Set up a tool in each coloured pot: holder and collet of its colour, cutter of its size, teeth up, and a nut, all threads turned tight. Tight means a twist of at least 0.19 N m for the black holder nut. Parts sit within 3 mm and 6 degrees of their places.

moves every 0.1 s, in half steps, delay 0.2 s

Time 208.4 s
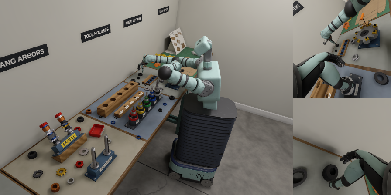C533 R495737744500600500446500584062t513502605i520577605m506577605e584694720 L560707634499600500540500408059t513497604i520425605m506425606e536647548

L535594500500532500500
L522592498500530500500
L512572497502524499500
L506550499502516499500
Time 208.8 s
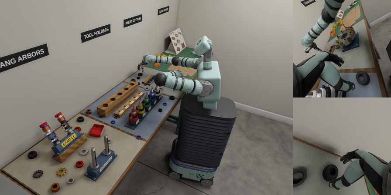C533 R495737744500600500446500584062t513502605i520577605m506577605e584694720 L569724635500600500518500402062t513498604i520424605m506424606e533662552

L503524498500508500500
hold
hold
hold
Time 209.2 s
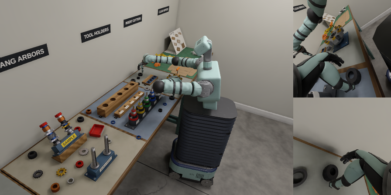C533 R495737744500600500446500584062t513502605i520577605m506577605e584694720 L571737634500600500505500400062t513498604i520424605m506424606e532673552

hold
L502522499
L500544500
L500542500
L501532497
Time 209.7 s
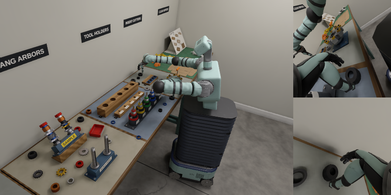C533 R495737744500600500446500584062t513502605i520577605m506577605e584694720 L571740635500600500505500400062t513498604i520424605m506424606e532678552

L502518496
hold
hold
hold
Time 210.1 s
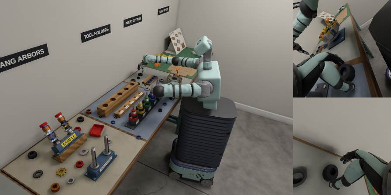C533 R495737744500600500446500584062t513502605i520577605m506577605e584694720 L571747635500600500505500400062t513498604i520424605m506424606e532683551

hold
R501518497 Lt500493500i500506500m500505499
R498540497
R498542497 Li500506500m500505500
R501532497 Lt500495500i500506500m500505500
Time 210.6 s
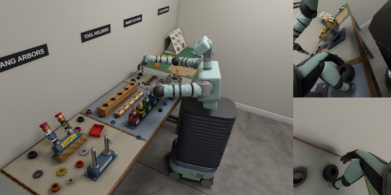C533 R495740744500600500446500584062t513502605i520577605m506577605e583696719 L571747635500600500505500400056t513495604i520426605m506426605e532683551

R503516498 Lt500495500i500505500m500505500
R503502498 Lt499500500i500505500m500505500
Lt500501500i499500500m500505500
Lt500496500i499502500m500501500
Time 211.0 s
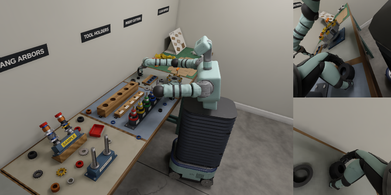C533 R495747744500600500446500584062t513502605i520577605m506577605e583698718 L570747635500600500505500400046t513490604i520432605m506432605e532683551

Lt501486499i499505500m500503499
Lt502477497i499509499m500507498
Li499510499m499508498
Lt501479496i499512498m499510498
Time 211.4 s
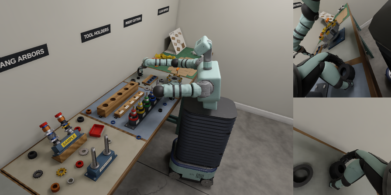C533 R495747744500600500446500584062t513502605i520577605m506577605e583698718 L571747635500600500505500400045t513490604i520433605m506433605e532683551

Rt500503500i500498500m500497500 Lt501479496m500511498
Rt500505500i500496500m500495500
Ri500496500m500495500
Rt500505500i500496500m500495500
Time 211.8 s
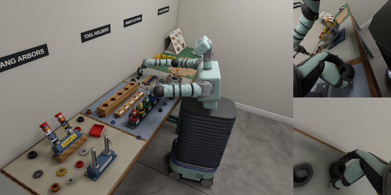C533 R495747744500600500446500584058t513504605i520575605m505575605e583698718 L571747635500600500505500400043t513488605i520433605m505433605e532683551

Rt500504500i500496500m500495500
Rt500504500i500496500m500495500
Rt500504500i500496500m500495500
Rt500499500i500495500m500495500
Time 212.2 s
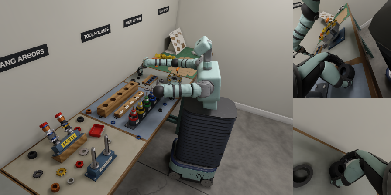C533 R495747744500600500446500584048t513509605i520570605m505569605e583698718 L571747635500600500505500400043t513488605i520433605m506433605e532683551

Rt500499500i500495500m500500499
Ri500495500m500501500
Rt500501500i501500500m500499500
Rt500510499i500497499m500495499
Rt501518498i499494499m500491498
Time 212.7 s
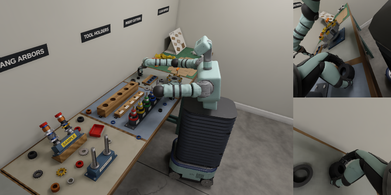C533 R495747744500600500446500584047t513507605i520566606m505567605e583698718 L571747635500600500505500400043t513488605i520433605m506433605e532683551

Rt502522497i499490499m500490498
Ri499490499
Rt502521496i499488498m500488497
R503494498 L502496499
R503482498 L502484499
R502466496m499489497 L501468497e498468501
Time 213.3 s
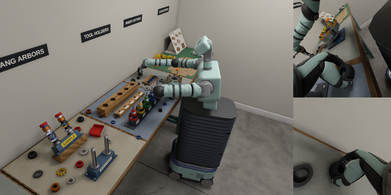C533 R495747744500600500446500584042t513510604i520565605m506565605e583698718 L571747635500600500505500400043t513488605i520433605m506433605e532683551

R504442488500490500500 L500444493500490500500e496448498
R509424476500480500500 L493422485500480500500
R514424454500472500500 L480414472500472500500
R516430431500466500500t501522496m500492498e521480522 L467414457500466500500
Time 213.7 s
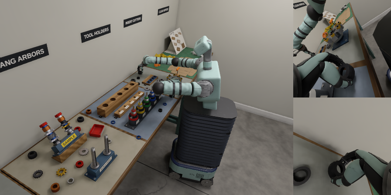C533 R495738743500600500441500581041t513510604i520565605m505563605e584695720 L570738634500600500510500401043t513488605i520433605m506433605e532676551

R519442416500464500500e519484519 L456424445501464502500
R519454409500464500500e513490513 L447434437500466500500
R519464406499464498500 L441444431500466500500
R521468405497464499500 L440452429498464501500
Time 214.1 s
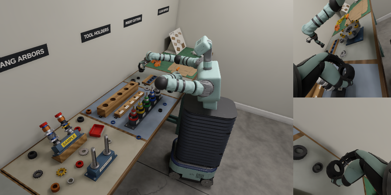C533 R498725728500600501423499564040t512511604i520565605m505561604e589691726 L562721624500600501535501406043t513489605i520433605m506433605e534660541

R523468404497464499500 L438458426498464501500
R523468404499464498500 L437460424498464501500
R520470403500462500500 L437464424498464501500
R519470401498462501500 L435466425500464500500
